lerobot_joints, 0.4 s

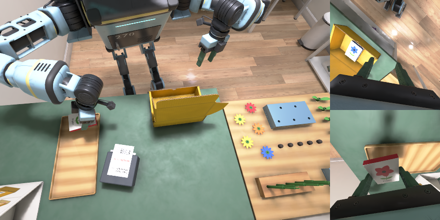R joints 142 49 -112 117 -92 104 -24, 459 -321 90, -2 -47 -88, 100 -2 -1, 74. L joints 114 61 -57 131 -77 101 -95, 397 241 171, 9 -16 -98, -24 95 -18, 60. Torso joints 330. Base. Camera 785 -102 707, -38 17 -91, 33 94 4
{"right_j1.pos": 141.7, "right_j2.pos": 48.7, "right_j3.pos": -111.8, "right_j4.pos": 116.6, "right_j5.pos": -92.5, "right_j6.pos": 104.1, "right_j7.pos": -24.4, "right_grip.pos": 67, "left_j1.pos": 114.3, "left_j2.pos": 61.3, "left_j3.pos": -57.0, "left_j4.pos": 130.6, "left_j5.pos": -77.4, "left_j6.pos": 101.4, "left_j7.pos": -94.9, "left_grip.pos": 55, "t1.pos": 329.9, "forward.pos": 0.0, "left.pos": 0.0, "turn_left.pos": 0.0}

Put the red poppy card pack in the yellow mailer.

{"right_j1.pos": 145.5, "right_j2.pos": 40.1, "right_j3.pos": -107.0, "right_j4.pos": 126.4, "right_j5.pos": -92.4, "right_j6.pos": 101.2, "right_j7.pos": -36.8, "right_grip.pos": 65, "left_j1.pos": 114.6, "left_j2.pos": 61.3, "left_j3.pos": -56.9, "left_j4.pos": 130.5, "left_j5.pos": -77.1, "left_j6.pos": 101.6, "left_j7.pos": -94.9, "left_grip.pos": 55, "t1.pos": 328.1, "forward.pos": 0.1, "left.pos": 0.0, "turn_left.pos": 0.0}
